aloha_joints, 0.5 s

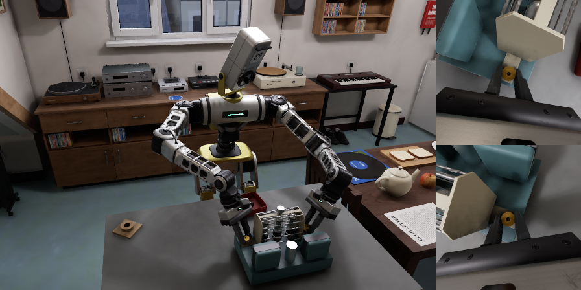R joints 92 26 -103 70 -91 50 13, 635 -98 76, 42 27 -86, 54 -84 0, 23. L joints 71 20 -51 46 -99 83 -60, 626 138 75, 11 -49 -87, -98 -22 0, 23. Torso joints 412. Base. Camera 1403 -371 856, -86 20 -47, 21 98 1
[1.238, 0.346, -0.897, 0.803, -1.735, 1.450, -1.043, 0.21, 1.599, 0.448, -1.797, 1.214, -1.591, 0.864, 0.235, 0.21, 0.412, 0.000, 0.000, 0.000]

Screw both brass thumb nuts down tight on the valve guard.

[1.169, 0.428, -0.911, 1.035, -1.827, 1.344, -0.651, 0.35, 1.538, 0.453, -1.699, 1.104, -1.411, 0.914, -0.242, 0.35, 0.414, 0.000, 0.000, 0.000]
